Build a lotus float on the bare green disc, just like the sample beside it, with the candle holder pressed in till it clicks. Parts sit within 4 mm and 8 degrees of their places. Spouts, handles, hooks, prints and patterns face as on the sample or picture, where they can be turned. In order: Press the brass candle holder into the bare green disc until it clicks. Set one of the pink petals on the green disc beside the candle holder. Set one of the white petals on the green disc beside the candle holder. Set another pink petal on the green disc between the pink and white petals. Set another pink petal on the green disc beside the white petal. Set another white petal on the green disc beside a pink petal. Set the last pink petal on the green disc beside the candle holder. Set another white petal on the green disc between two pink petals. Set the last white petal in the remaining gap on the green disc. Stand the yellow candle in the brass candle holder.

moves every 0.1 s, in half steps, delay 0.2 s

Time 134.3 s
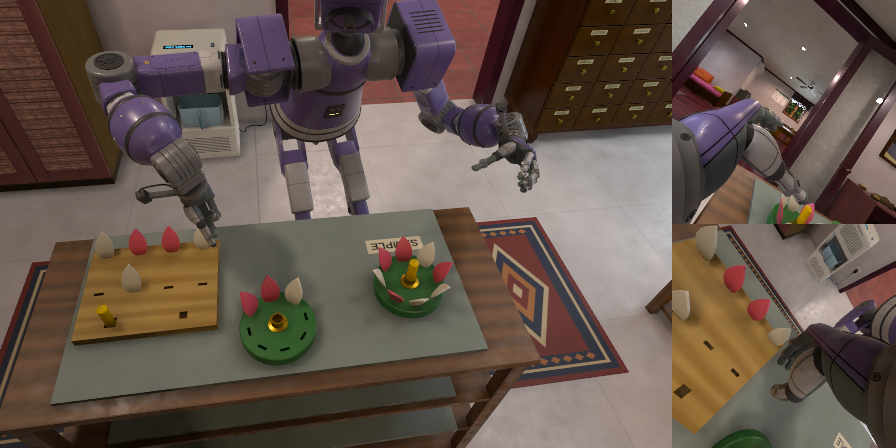C548 R429694419533586462475547585031t515524625i523570626m507570625r490540566e383627480 L593666444426512434442538572096t515512623i521394624m504394625r487393622e582702552

R408508556495510494500e507462597
R411508554494508497500e512468581
R433514539496506498500e509484554
R453524526499506499500e504498529
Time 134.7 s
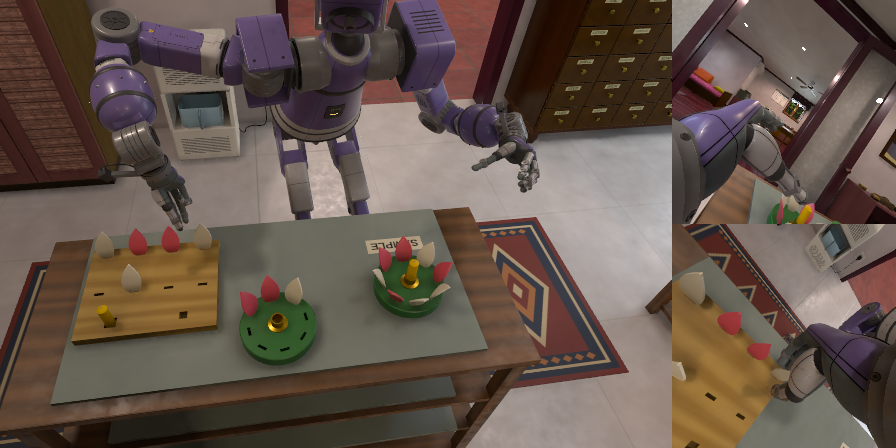C548 R410695431534583455485552584031t515524625i523570626m507570625r490540566e384618501 L593666444426512434442538572096t515512623i521394624m504394625r487393622e582702552

R474526510
R492520500
R500512497
hold
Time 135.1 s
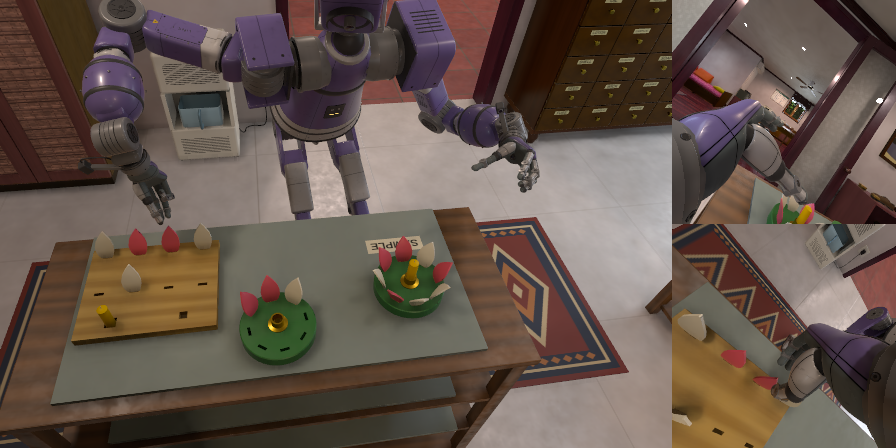C548 R401700435533581453488553584031t515524625i523570626m507570625r490540566e384618504 L593666444426512434442538572096t515512623i521394624m504394625r487393622e582702552

hold
hold
R508514490t500506500i500495500m499496501
R512528484
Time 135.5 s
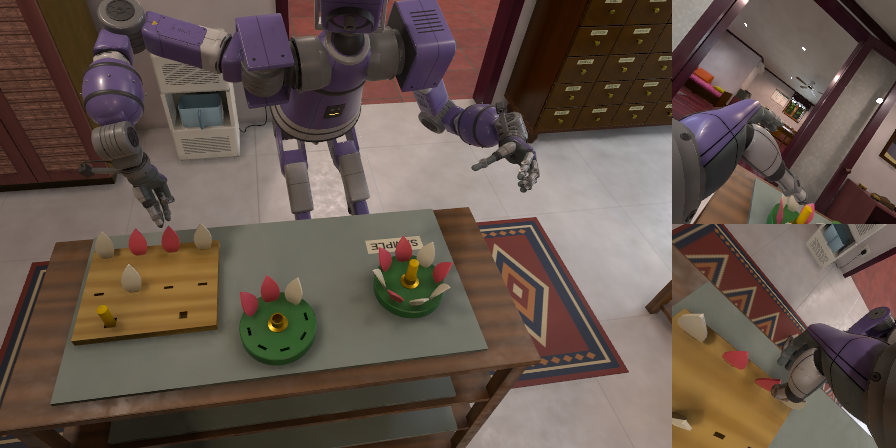C548 R401701435533582453488553584031t515524625i523570626m507570625r490540566e384618504 L593666444426512434442538572096t515512623i521394624m504394625r487393622e582702552

R514536479t500506500i500494500m500496501
R512534481t500505500i500494500m500494500
R512526484t500505500i500494500m500494500
R509518489t500505500i500494500m500494500
